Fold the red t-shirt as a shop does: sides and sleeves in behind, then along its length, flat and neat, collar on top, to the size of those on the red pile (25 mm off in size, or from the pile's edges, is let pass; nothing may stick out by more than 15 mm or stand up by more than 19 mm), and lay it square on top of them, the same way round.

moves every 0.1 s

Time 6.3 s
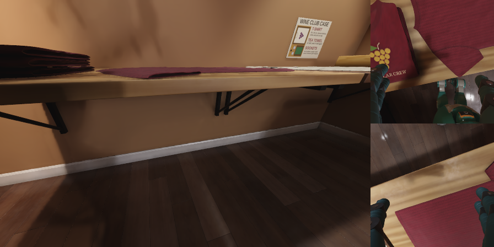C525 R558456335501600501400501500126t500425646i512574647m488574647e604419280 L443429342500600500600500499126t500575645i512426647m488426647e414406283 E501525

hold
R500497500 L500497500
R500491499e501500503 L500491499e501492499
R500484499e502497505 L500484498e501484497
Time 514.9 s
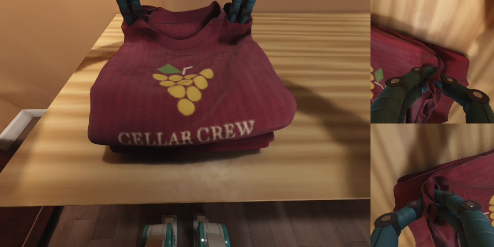C558 R526522329494598483479482404001t500487646i512506647m488505647e585461287 L472522330508598484472518594000t500512646i512496647m488496646e415453287 E500558

R500509508497501500500 L500509509498498500500
R500509509497501499500 L500509509497498501500
R500510509497501499500 L500509508497499501500
R501509508498501500500 L500509508497499500500
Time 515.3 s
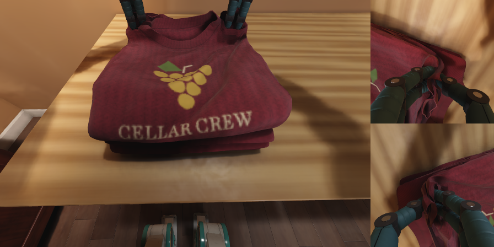C558 R526526332494597478477477405001t500487646i512506647m488505647e579463288 L472526333508598479470522593000t500512646i512496647m488496646e420456289 E500558

R501508506498501500500 L500509507498499500500
R500507506498501500500 L500508506498499500500
R500507505498501500500 L500507504498499500500
R500506504 L500505504
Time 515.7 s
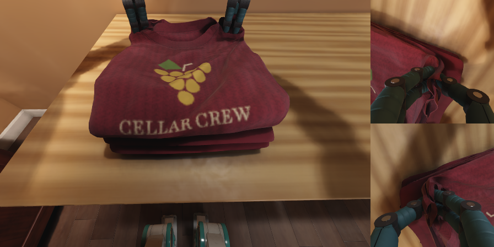C558 R526530335493597475476474406001t500487646i512506647m488505647e575465289 L472530335509597476469525591000t500512645i512496647m488496646e424459290 E500558

L500502503499499500500
R500501501500500500500 L500500501
R500500500
hold
hold
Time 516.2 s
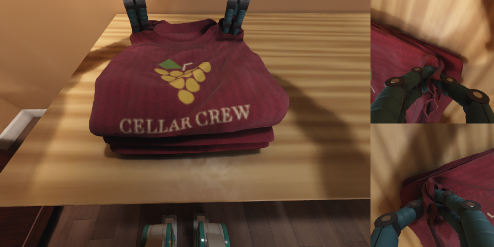C558 R526530335493597475476474406001t500487646i512506647m488505647e574465289 L472530336509597476468526591000t500512645i512496647m488496646e425460290 E500558

hold
R500502500 L500502500
R500505500 L500505500
R500506499 L500506500
R500506499 L500506501
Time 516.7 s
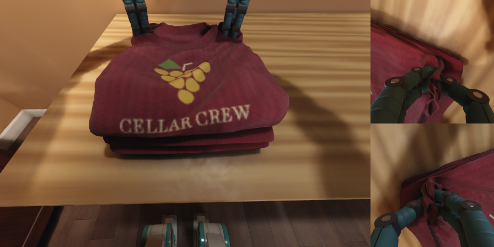C558 R526532335493597475476474406001t500487646i512506647m488505647e574466289 L472532336509597476468526591000t500512645i512496647m488496646e425461290 E500558

R500506499500501500500 L500505501500501500500
R500506499 L500505500
L499504500
L499502500
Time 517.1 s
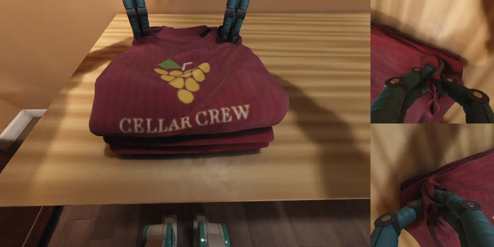C558 R526533335493597475475474407001t500487646i512506647m488505647e574467289 L472533336509597475469526591000t500512645i512496647m488496646e426462290 E500558

hold
hold
R501501502502500499500t500528484 L499501502502500501500
R501501504503500499500t500521489i500486492m500486492 L499501504503500501500t500480489i500514491m500513492
R501501504503500499500t500503496i500504497m500504497 L499501504504500501500t500498497i500496497m500495498
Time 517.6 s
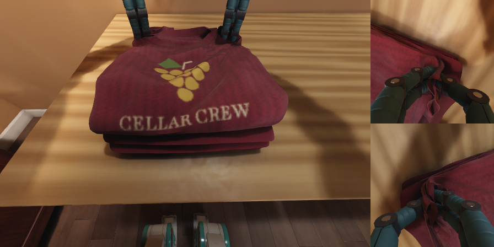C558 R526534335494597477475477406002t500487646i512506647m488505647e574467289 L472534337508597477469524592000t500512645i512496647m488496646e426461290 E500558

R501500504504500499500t500489499i500517499m500518499 L499500503504500502500t500512500i500481499m500481500
R501500503504500499500t500486500i500519500m500520500 L499500502504500502500t500516501i500479500m500480501
R501500502504500499500t500484501i500519500m500519500 L499500502504500501500t500518501i500480501m500480501
R501500502504500499500t500492501i500510500m500509500 L499500502504500501500t500508500i500491500m500491500
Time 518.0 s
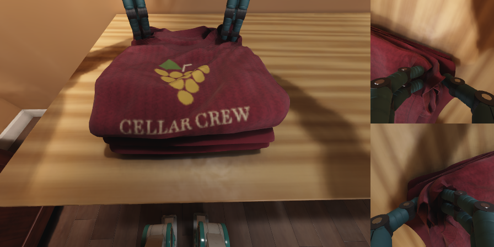C558 R527534337495598483474482405031t500475645i512523646m488523646e576466289 L471534338505598483468518593031t500525646i512477646m488477647e424460290 E500558

R501500502504500499500t500498500i500503500m500502500 L500499503504500501500t500502500m500498500
R500500502504500499500m500500501 L500499502504500501500i500501500
R500500502504500499500t500506499i500496500m500496500 L500500502504500501500t500497500i500502500m500502500
R501499502503500499500t500510497i500492498m500492498 L499500502503500501500t500493498i500506499m500506499
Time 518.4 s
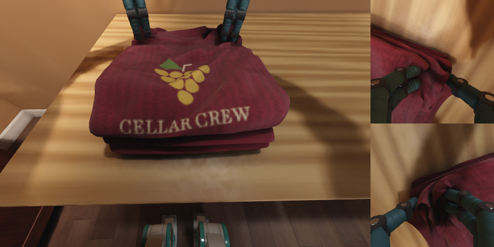C558 R527534338497599489474488404035t500474645i512526646m488526647e578466288 L471534339504599489468511594035t500527645i512475646m488475647e422459290 E500558

R501499503503500499500t500512497i500491498m500490498 L499500502503500501500t500490497i500508498m500508498
R500500503504500499500t500507499m500493499 L499499502504500501500t500493498i500505499m500506499
R500500502504500499500t500502500i500497500m500498500 L499499502504500502500t500498500m500502500
Rt500499502i500499501 Li500500501
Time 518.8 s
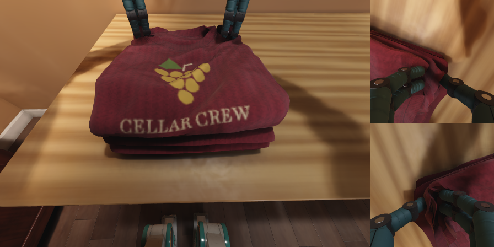C558 R527533339498600494474494404017t500484643i512518645m488517645e579465288 L470533340502600495468505595020t500518643i512481645m488481645e421458289 E500558

Rt500498501 Lt500502502
Rt500498501i500500501m500501501
hold
Rt500499501i500501501
Rt500499501
Lm500500501
Lt500501500
R500497500500499500500i500499500 L500498501
